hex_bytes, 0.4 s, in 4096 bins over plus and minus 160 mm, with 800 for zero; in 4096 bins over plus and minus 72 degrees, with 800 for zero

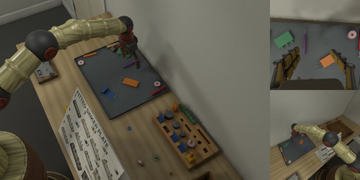R -25 1091 981, 11 98 13, 59 4 -80, 95. Base. Camera 1196, -1 81 58, 100 1 0

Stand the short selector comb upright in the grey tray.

8B934C9EA82B8255FF487800800800
